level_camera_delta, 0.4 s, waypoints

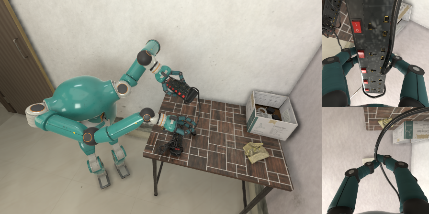R 156 674 554, 94 33 -12, 13 -1 99, 2, tips 0 1 142, 12 8 147, -12 33 147. L 97 555 743, 75 66 -12, 64 -65 42, 62, tips 0 36 144, 12 -44 146, -12 -43 147. Camera 972, 0 68 73, 100 0 0

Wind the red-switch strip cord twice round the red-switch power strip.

R499498508500500500498t500511493i500483492m500499500 L487468482478504499485t500471492i500528495m500527496
